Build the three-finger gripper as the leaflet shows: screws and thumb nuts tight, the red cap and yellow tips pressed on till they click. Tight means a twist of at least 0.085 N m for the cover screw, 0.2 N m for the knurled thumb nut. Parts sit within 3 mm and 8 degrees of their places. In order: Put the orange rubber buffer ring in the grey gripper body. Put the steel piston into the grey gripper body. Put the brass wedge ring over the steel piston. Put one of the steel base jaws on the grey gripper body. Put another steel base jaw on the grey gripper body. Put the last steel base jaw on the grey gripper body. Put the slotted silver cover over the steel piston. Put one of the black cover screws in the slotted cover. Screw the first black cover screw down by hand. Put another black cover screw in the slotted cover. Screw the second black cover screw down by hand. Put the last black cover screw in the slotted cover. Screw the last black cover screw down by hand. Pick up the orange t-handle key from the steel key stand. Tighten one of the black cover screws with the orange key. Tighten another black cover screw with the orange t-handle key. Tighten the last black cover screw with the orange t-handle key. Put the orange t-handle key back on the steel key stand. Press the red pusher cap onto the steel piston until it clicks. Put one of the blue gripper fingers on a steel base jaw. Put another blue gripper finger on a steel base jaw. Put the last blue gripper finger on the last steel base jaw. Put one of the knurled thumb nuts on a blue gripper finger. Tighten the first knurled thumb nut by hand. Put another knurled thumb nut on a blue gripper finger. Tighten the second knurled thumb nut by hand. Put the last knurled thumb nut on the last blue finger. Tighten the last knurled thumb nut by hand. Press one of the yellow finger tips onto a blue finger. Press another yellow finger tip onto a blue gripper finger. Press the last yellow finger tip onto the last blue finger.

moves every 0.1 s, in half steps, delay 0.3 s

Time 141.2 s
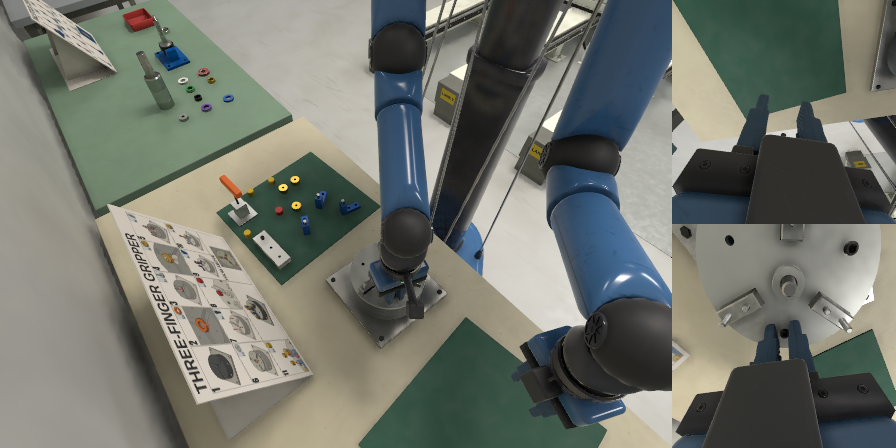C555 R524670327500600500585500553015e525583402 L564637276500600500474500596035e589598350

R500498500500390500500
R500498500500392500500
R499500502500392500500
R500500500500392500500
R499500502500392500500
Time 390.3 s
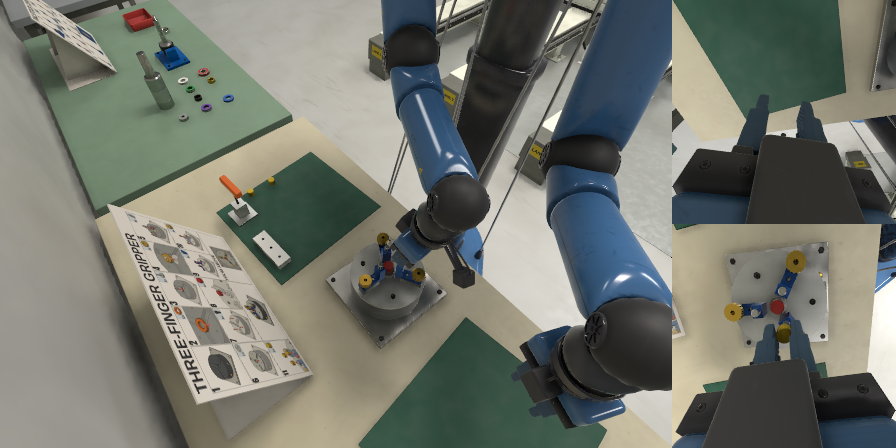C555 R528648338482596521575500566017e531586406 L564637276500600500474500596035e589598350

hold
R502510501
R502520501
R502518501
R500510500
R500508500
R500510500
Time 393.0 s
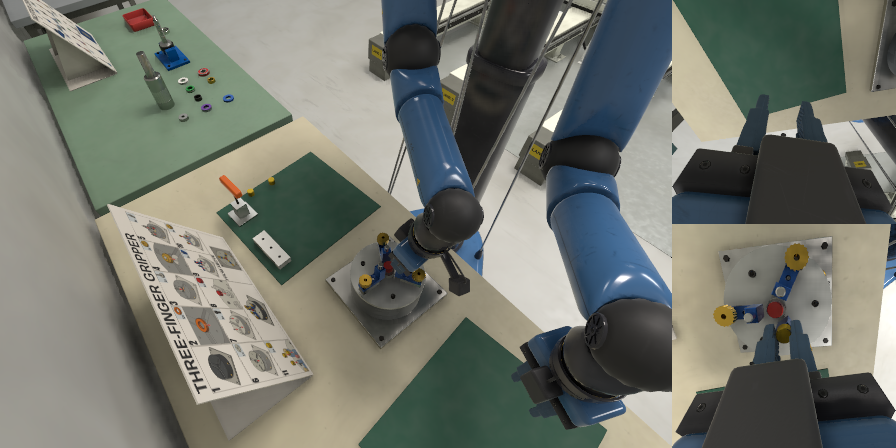C555 R528655339482596521575500566017e532585405 L564637276500600500474500596035e589598350

R500498500500500500509
hold
hold
hold
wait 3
R501498503
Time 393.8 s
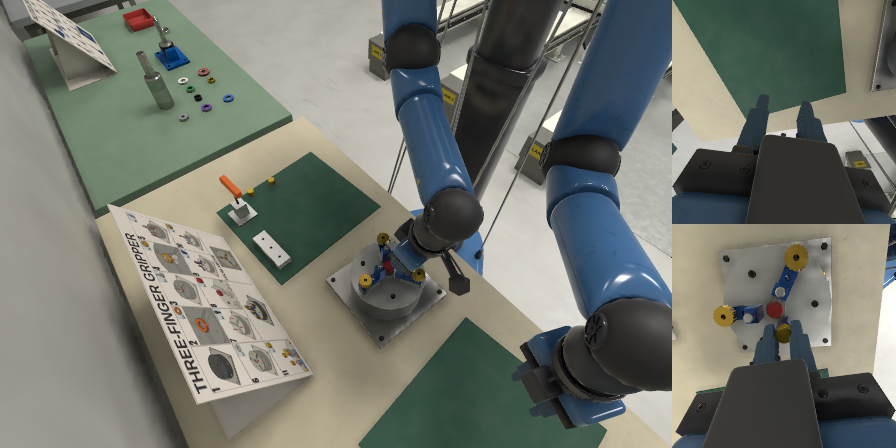C555 R528655339482596521575500566017e532585405 L564637276500600500474500596035e589598350

R502478501
R497460501
R476468525499500497500
R451490555497500497510
R436510571495500496500
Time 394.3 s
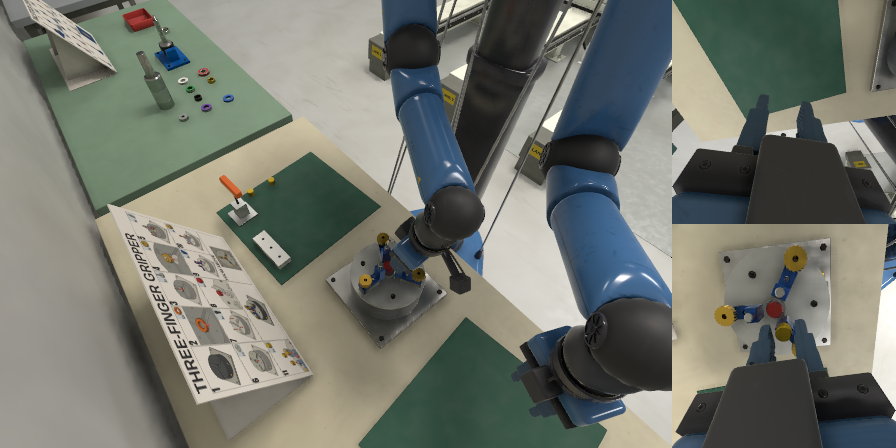C555 R528653339482596521575500566026e532585405 L564637276500600500474500596035e589598350

R431520573495500496500
R431524575495500496500
R434524572495500496500
R434524572497500497500
R434524572497500497500
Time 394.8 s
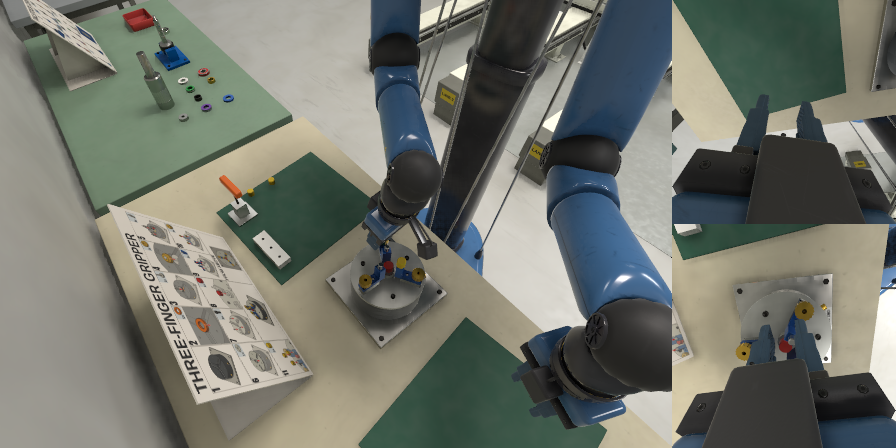C555 R515651352485597517575500566026e526596422 L564637276500600500474500596035e589598350

R434524572495500496500
R434522572495500496500
R431522573497500497500
R431524573497500497500
R434524572495500496500
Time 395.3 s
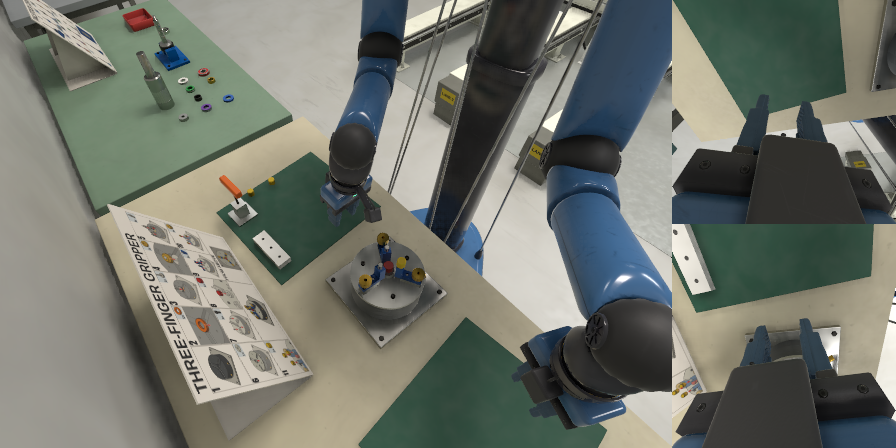C555 R496658372489599512575500566036e521604443 L564637276500600500474500596035e589598350

R435522570495500496500
R435522570497500497500
R434522572496500499500
R432522571494500498500
R432522571495500496500
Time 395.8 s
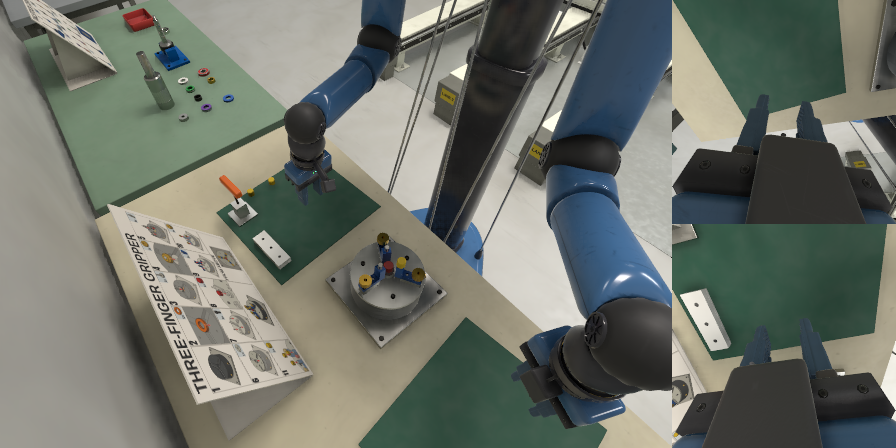C555 R478664392494600508575499566036e522606456 L564637276500600500474500596035e589598350

R432524571497500497500
R432524571497500497500
R436526566497500497500
R446530557496500499500
R466536537
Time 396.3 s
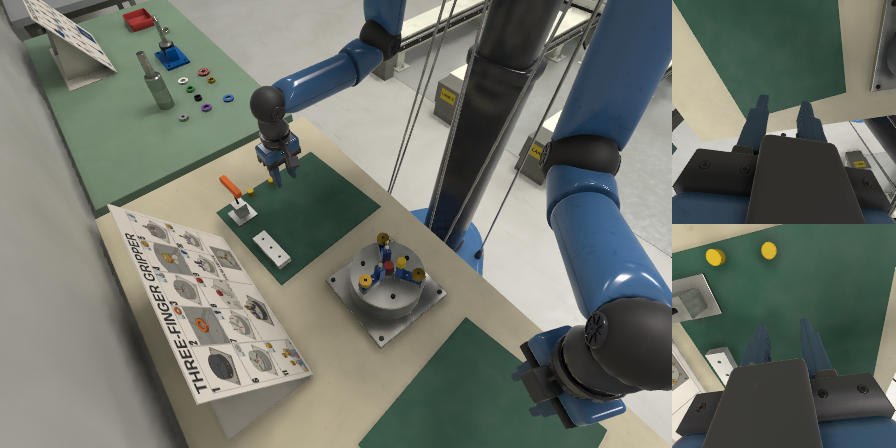C555 R459671412498600503575500566036e523606460 L564637276500600500474500596035e589598350

R484536515
R494526504
R498516499
R500508500
hold
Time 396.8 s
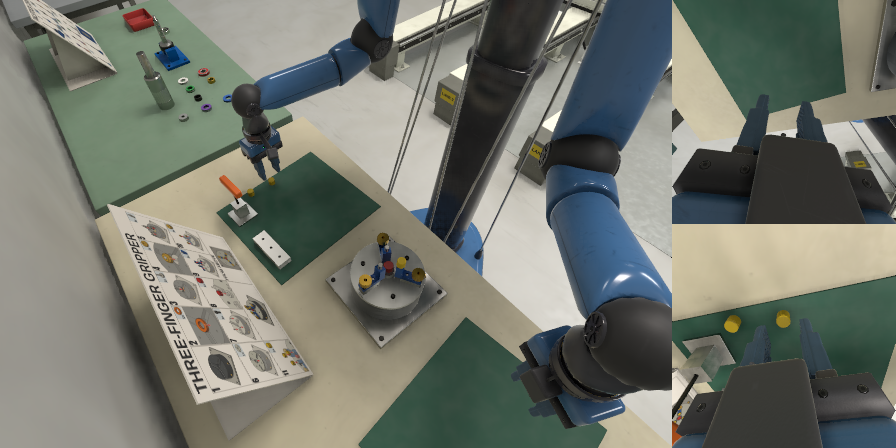C555 R447680425500600500575500566036e518606459 L564637276500600500474500596035e589598350

R500500500
hold
R500502500
R501516498
R501530498
R501526498
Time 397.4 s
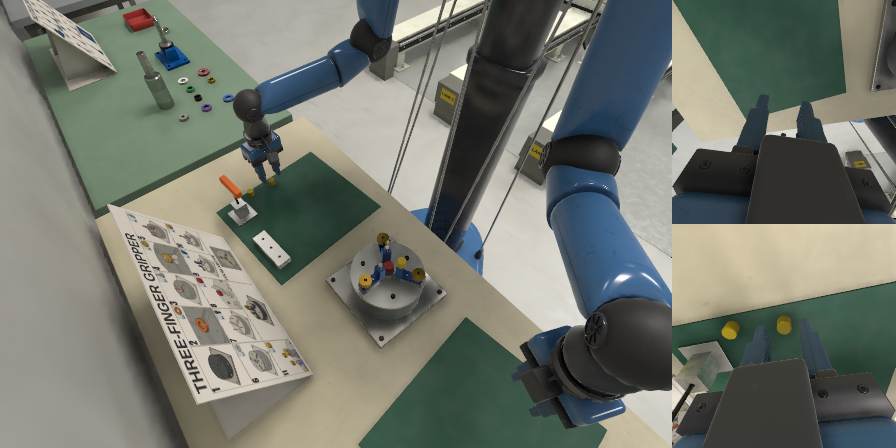C555 R447682425500600500575500566036e517606459 L564637276500600500474500596035e589598350

R500514500
R500506500
R500504500
hold
hold
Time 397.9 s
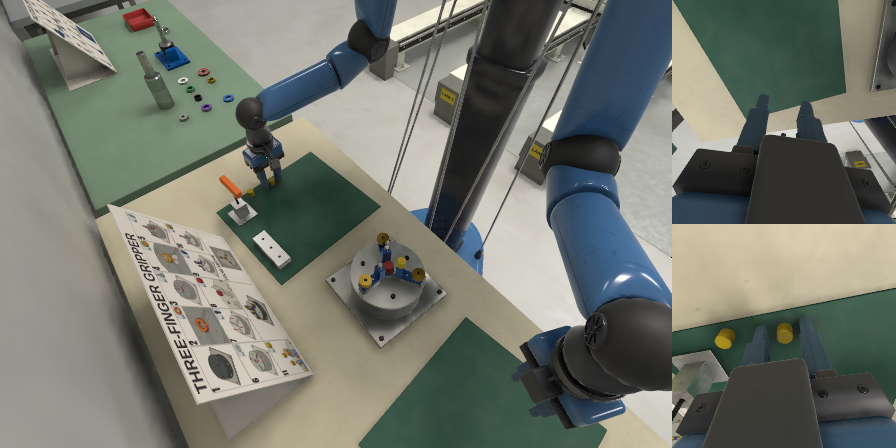C555 R447687425500600500575500566036e516606458 L564637276500600500474500596035e589598350

R502500501500500500473
hold
R500500500
hold
hold
hold
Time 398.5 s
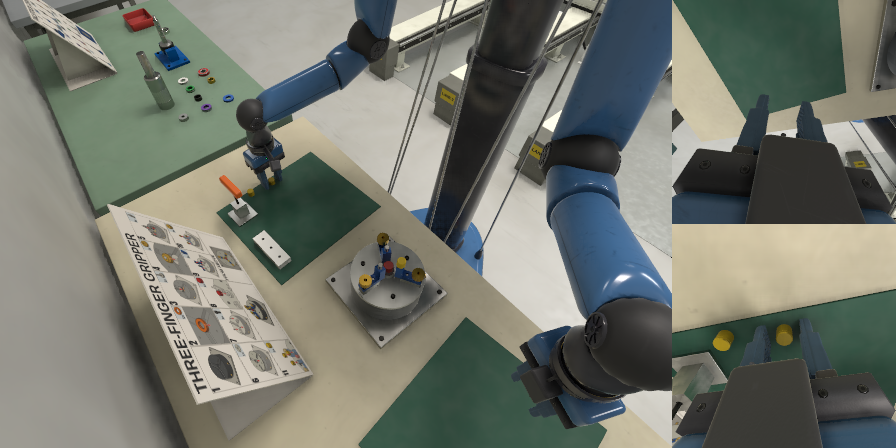C555 R447688425500600500575500566033e516606458 L564637276500600500474500596035e589598350

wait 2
R503478497
R510456489498498499500
R530452464501490498500
R549456439501484498500
R560460426500482500500
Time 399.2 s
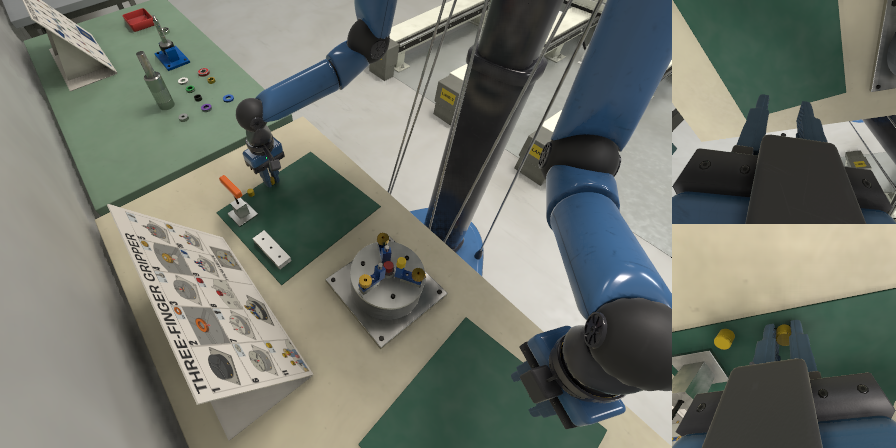C555 R447686424500600500575500566017e517606458 L564637276500600500474500596035e589598350

R564462421498482499500
R565462419499482497500
R565464419499482497500
R565464419498482499500
R565462419498480499500
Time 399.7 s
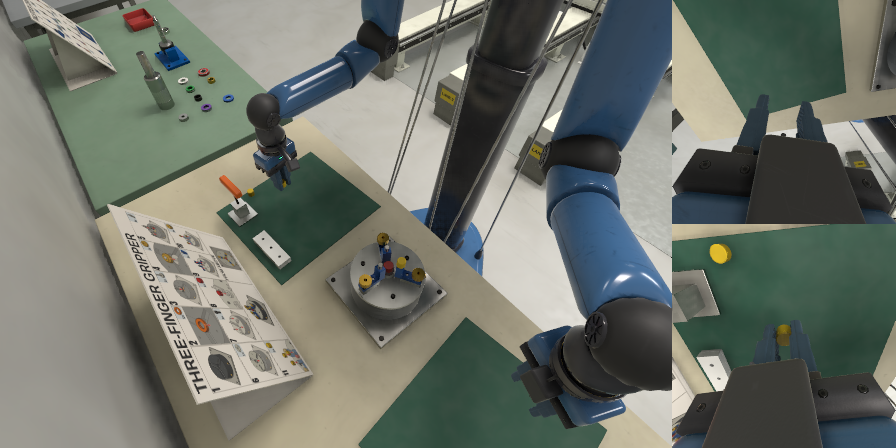C555 R460674408500600500565500576017e522606459 L564637276500600500474500596035e589598350

R563462419499480497500
R563462419501482498500
R565462419501482498500
R565462419499480497500
R563464419498480499500
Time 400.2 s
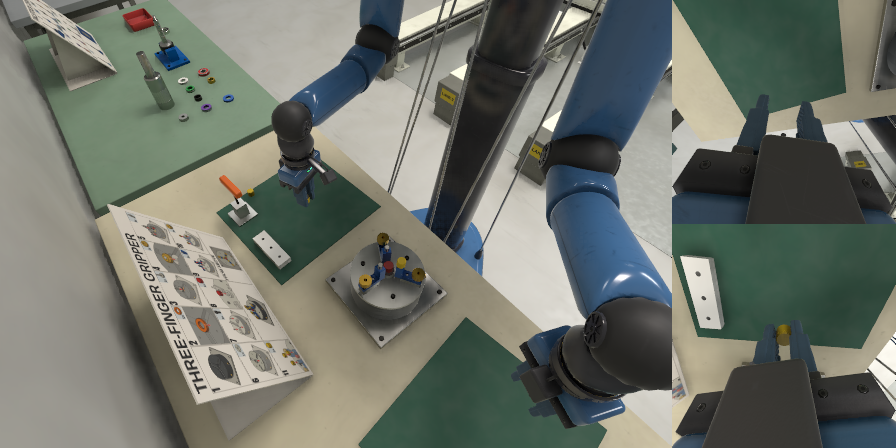C555 R478664386500600500551500586017e521606454 L564637276500600500474500596035e589598350

R563462419498482499500
R565462419501482498500
R565462419501480498500
R564462421498480499500
R562464422498482499500
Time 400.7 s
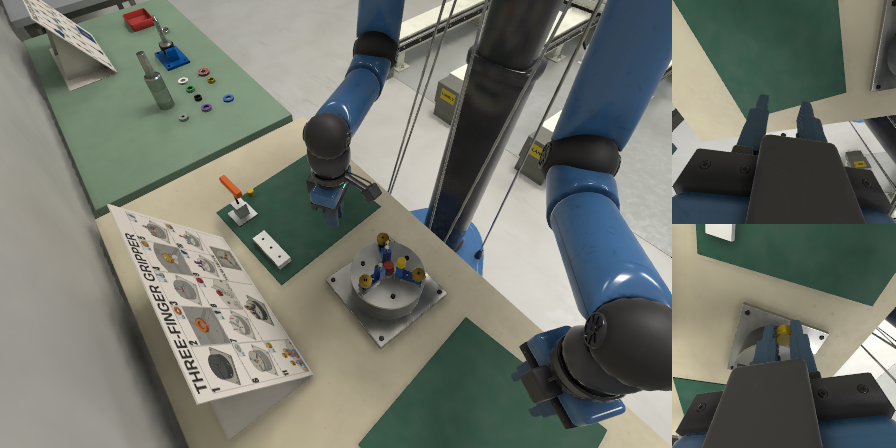C555 R496653363500600500534500594017e519603440 L564637276500600500474500596035e589598350

R555478430500484500500
R546496442500486500500
R529512468498492499500
R510520491
R500518500
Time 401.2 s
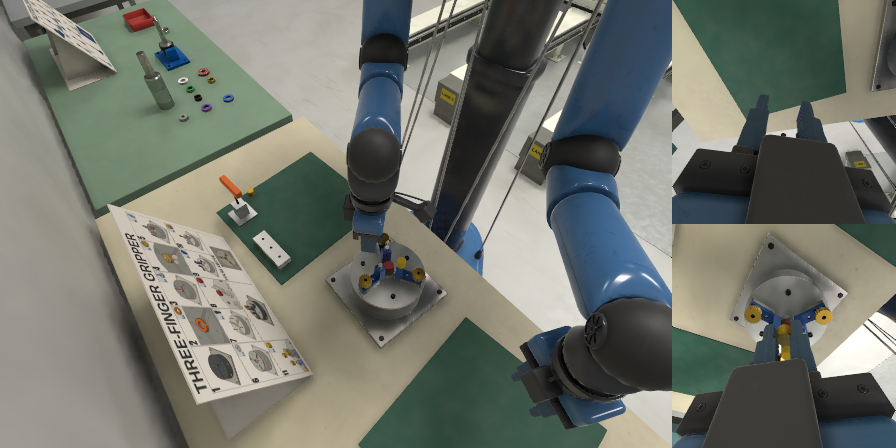C555 R514644340500600501516499599017e523594418 L564637276500600500474500596035e589598350

R497510501
R499504502
R500502500
hold
hold
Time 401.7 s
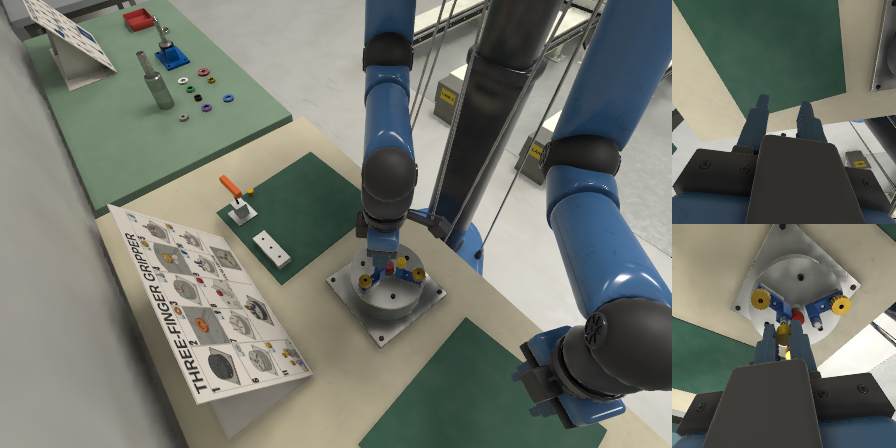C555 R517648338501600500514500599017e523594417 L564637276500600500474500596035e589598350

hold
hold
hold
R502512501
R504522499502500501500
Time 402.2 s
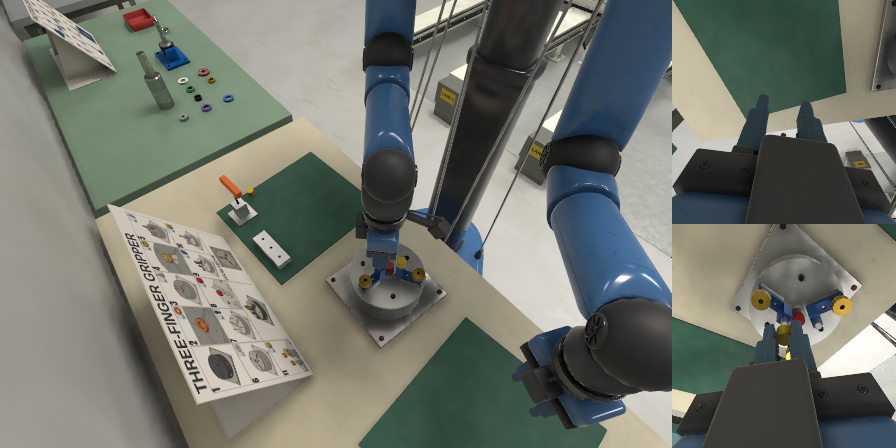C555 R517649337500600500514500599017e523594417 L564637276500600500474500596035e589598350

R504520499
R502514501
R500512500
R499510502
R499512502
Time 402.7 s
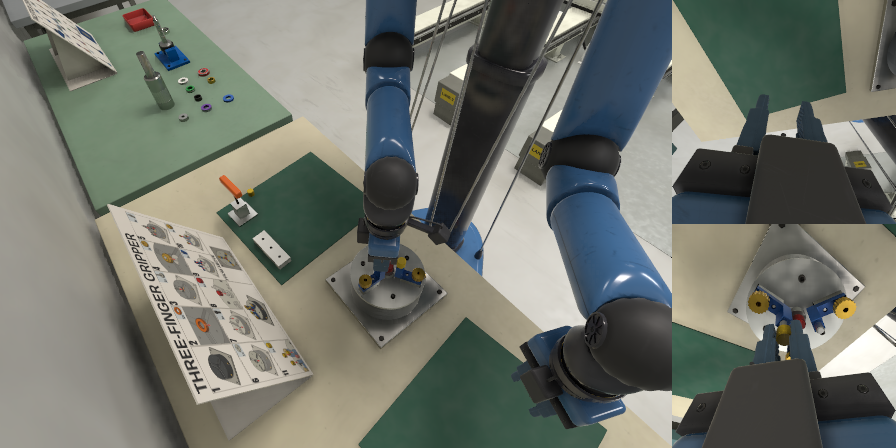C555 R517652337500600501514499599017e523594417 L564637276500600500474500596035e589598350

R502516501
R502516501
R499518502
R499522502
R501520503
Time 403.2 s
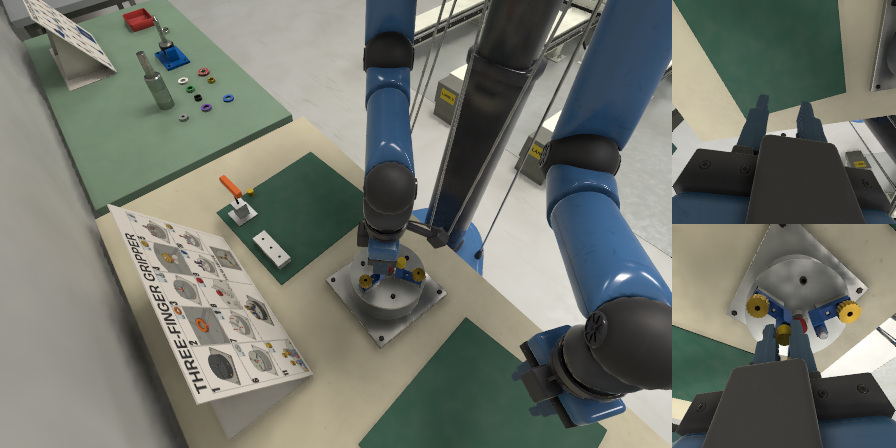C555 R517655337500600500514500599017e523593417 L564637277500600500474500596035e589598350

R501518503
hold
hold
R499510502
R501502503
R501500503
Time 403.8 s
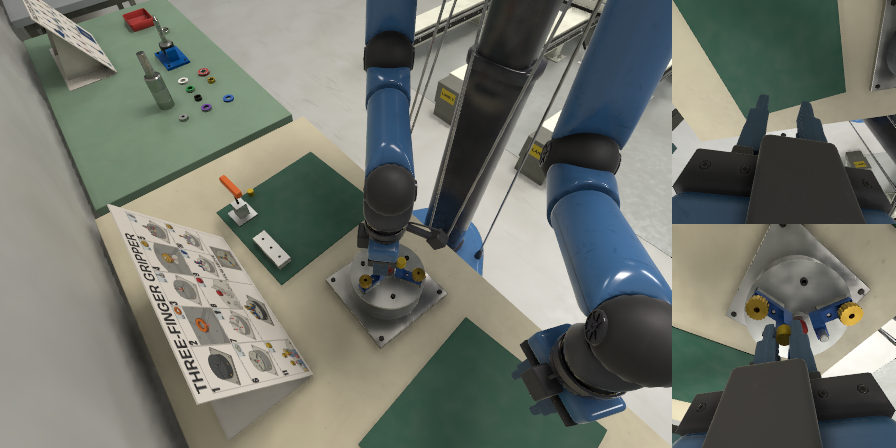C555 R517656337500600500514500599017e523593416 L564637277500600500474500596035e589598350

R500498500
hold
hold
hold
hold
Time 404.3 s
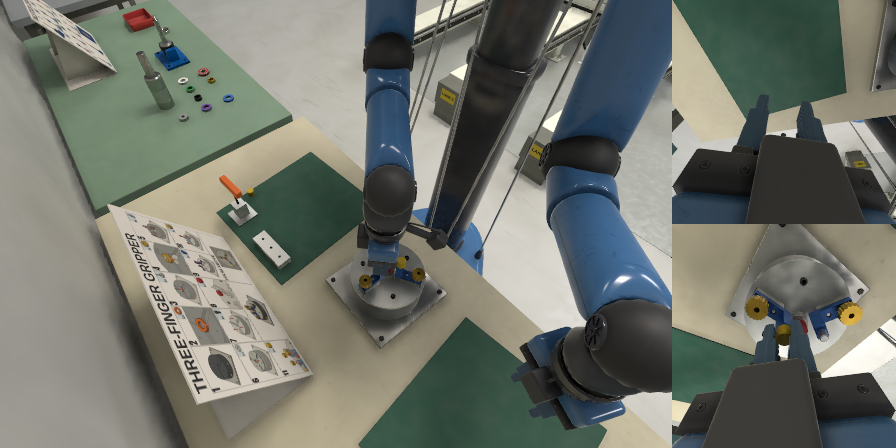C555 R517656337500600501514499599017e523594417 L564637276500600500474500596035e589598350

hold
R502500501500500500515
R502500501500500500509
hold
hold
R499496502
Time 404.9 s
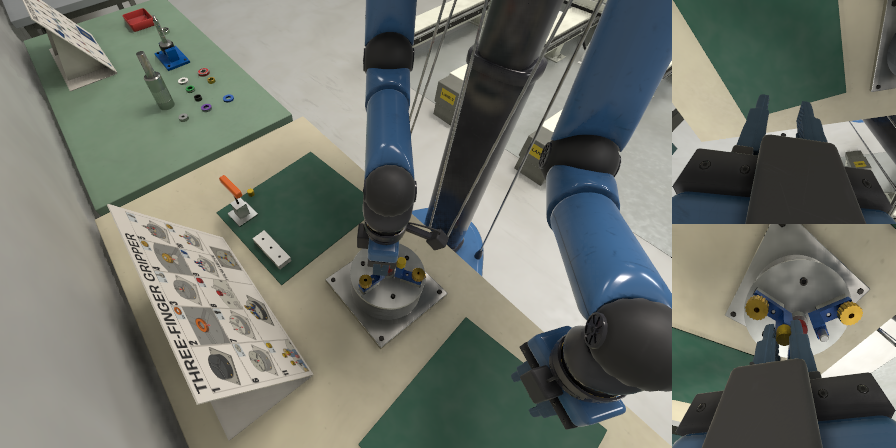C555 R517656337500600501514499599021e523594417 L564637276500600500474500596035e589598350

R497476503500498500500
R490456509500496500500
R466460530500488500500
R443478552500480500510
R430500566500476500500
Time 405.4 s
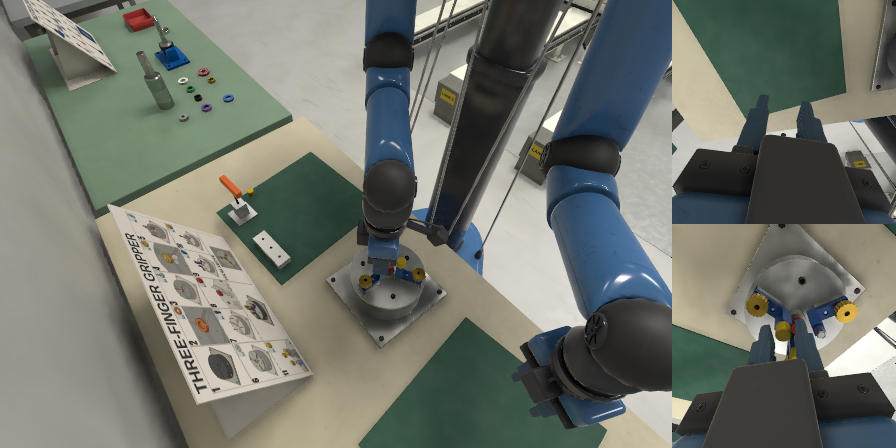C555 R517653338500600500513500599026e523594417 L564637276500600500474500596035e589598350

R426514571500474500500
R424520570500472500500
R424522569502472501500
R424522569502474501500
R424520569499474502500
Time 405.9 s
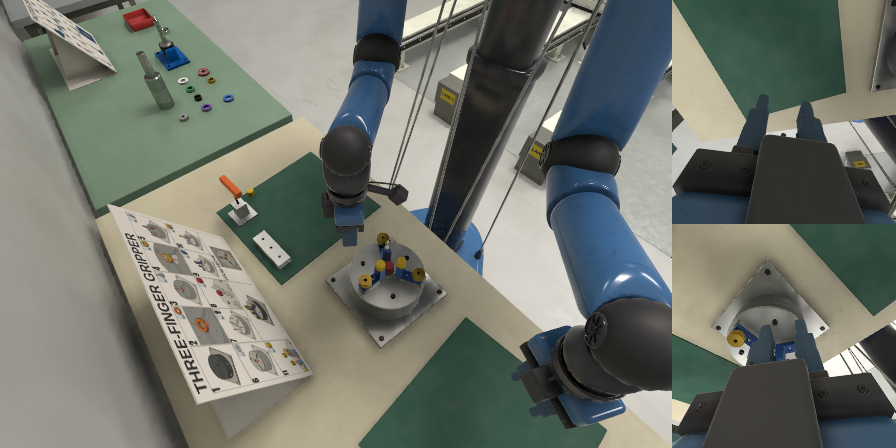C555 R498651355501600500489500599036e518601432 L564637276500600500474500596035e589598350

R426520571499472502500
R426522571502472501500
R424522570502474501500
R424520570500474500500
R424520569499472502500
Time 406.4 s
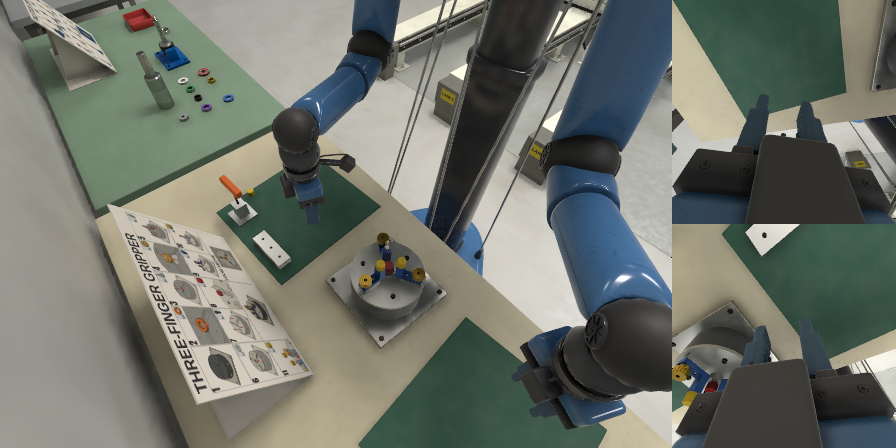C555 R477657375501600500463500593036e516604444 L564637276500600500474500596035e589598350

R424520569501472503500
R424520569502474501500
R424520569500474500500
R422520570499472502500
R424520569501472503500
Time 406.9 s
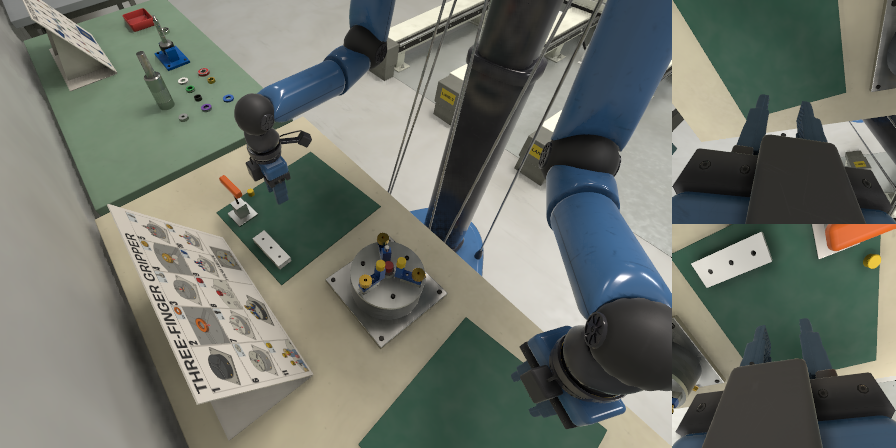C555 R458662392501600500443500582036e514604449 L564637276500600500474500596035e589598350

R428524565501474503500
R437528558502478501500
R459534536502486501500
R481536517499494502500
R494528504499498502500
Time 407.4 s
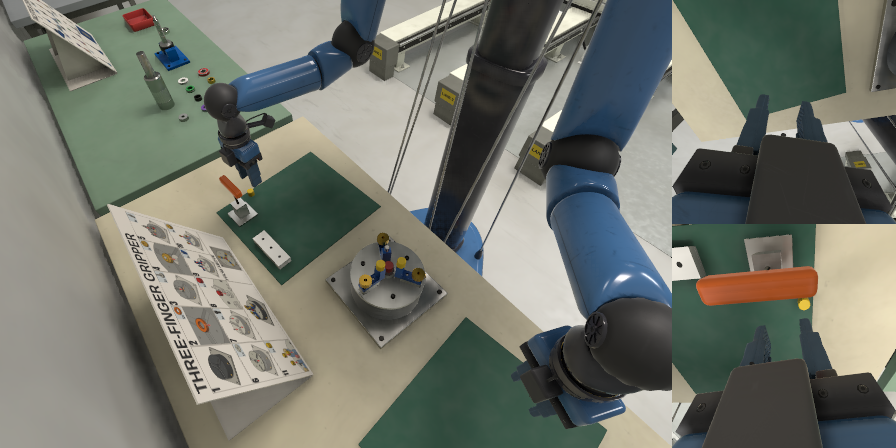C555 R437669411501600500424501565036e507603451 L564637276500600500474500596035e589598350

R498516499
R500508500
R500502500
hold
hold
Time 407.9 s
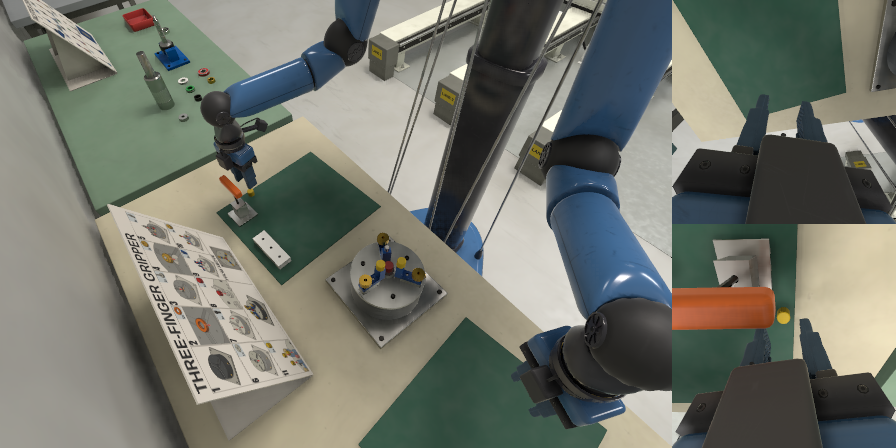C555 R433676415500600500421500561036e503602451 L564637276500600500474500596035e589598350

R501520498
R503540499
R501546498
R498542499
R500528500
R502514501
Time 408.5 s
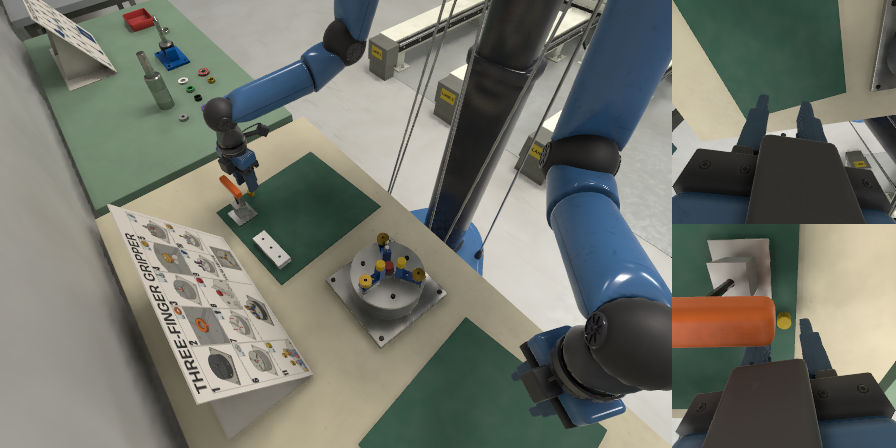C555 R434681415500600500421500561036e502602450 L564637276500600500474500596035e589598350

R500506500
R500502500
hold
R500500500500500500473
hold
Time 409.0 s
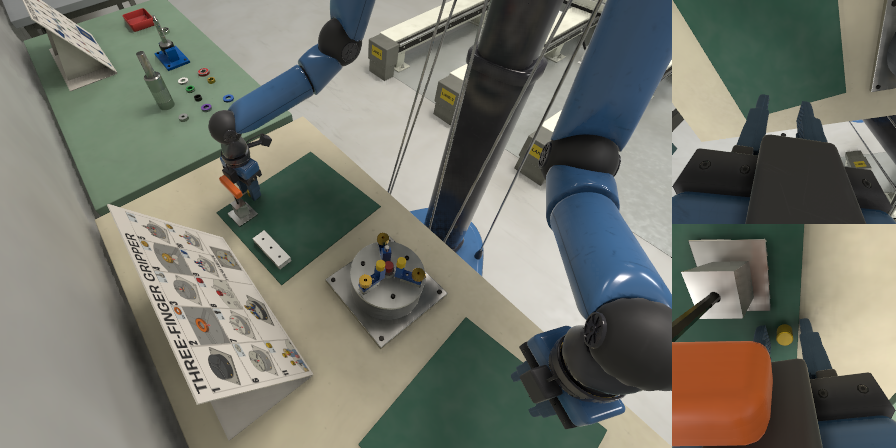C555 R433688414500600500421500561036e500601449 L564637276500600500474500596035e589598350

hold
hold
hold
hold
hold
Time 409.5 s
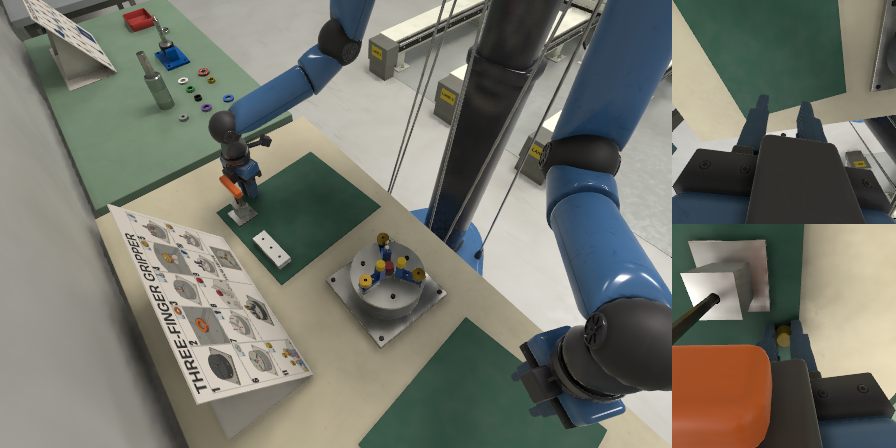C555 R433688414500600500421500561017e500601449 L564637276500600500474500596035e589598350

hold
R500478500
R502452501
R508430494
R520418486
R541424470
R563440455
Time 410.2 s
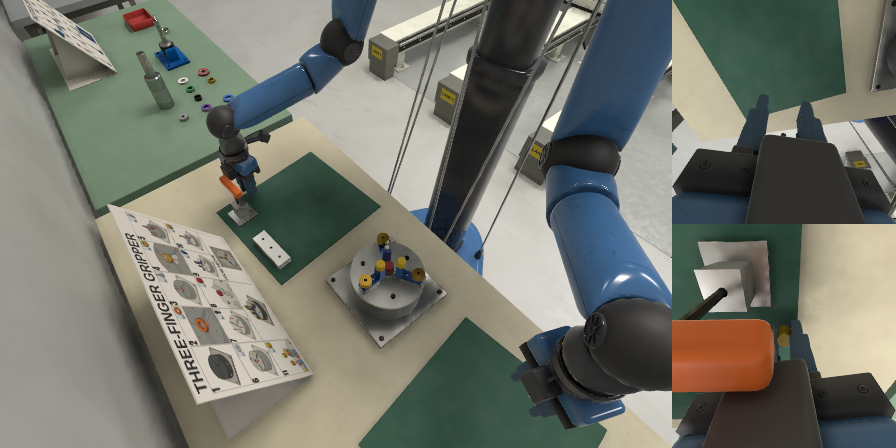C555 R433683414500600500421500561017e502602450 L564637276500600500474500596035e589598350

R576458442
R582472438
R584476439
R584476439
R584476437
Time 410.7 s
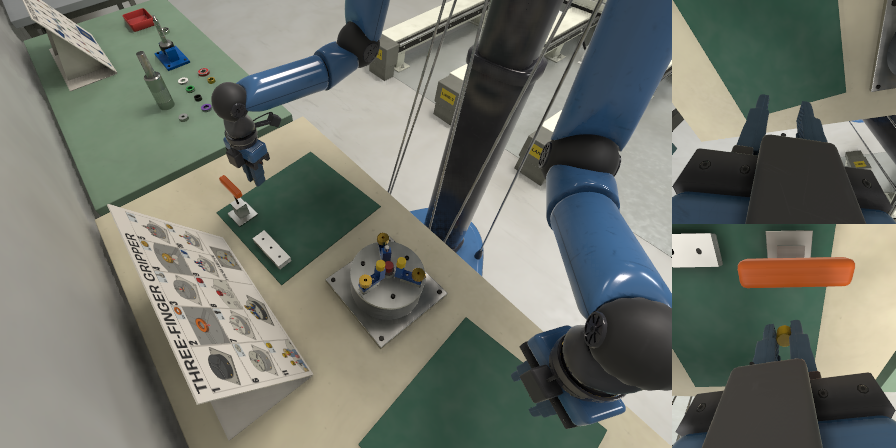C555 R446665405499600500421499561017e511604452 L564637276500600500474500596035e589598350

R584476437
R584476437
R584476437
R582476436
R582476436
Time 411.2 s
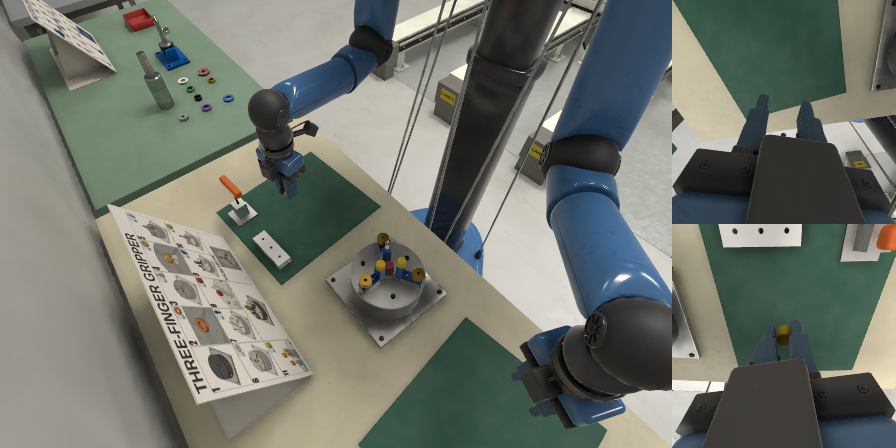C555 R469658387499600500421499561017e517605451 L564637276500600500474500596035e589598350

R584476437501500498500
R584476439
R584474437
R584474437
R582476438
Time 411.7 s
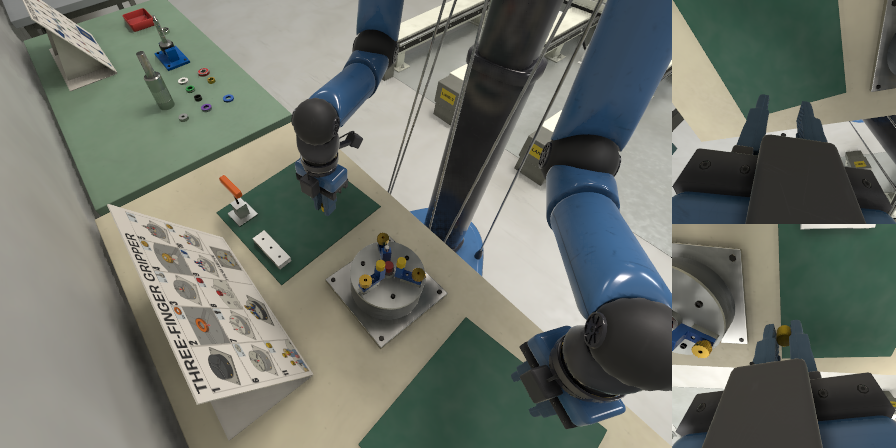C555 R494651368500600501421499561017e520603442 L564637276500600500474500596035e589598350

R579478439
R569494450
R552510461
R529520479
R509520493
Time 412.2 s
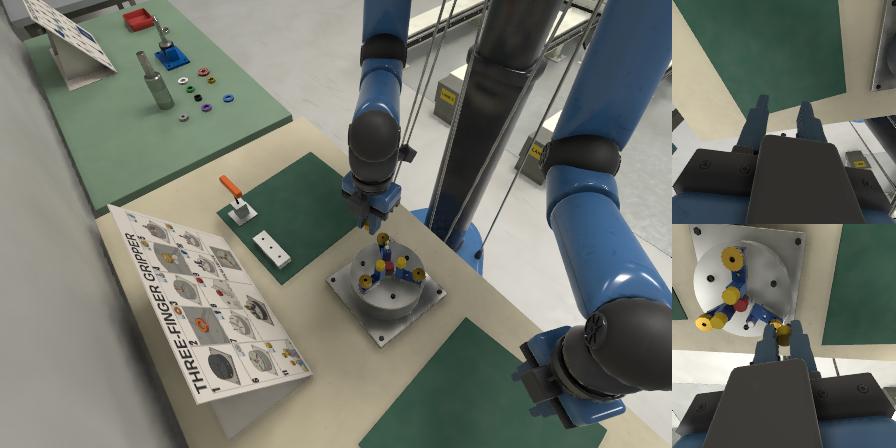C555 R516644351500600501421499561017e524599428 L564637276500600500474500596035e589598350

R500516500
R499508504
R499504502
hold
hold
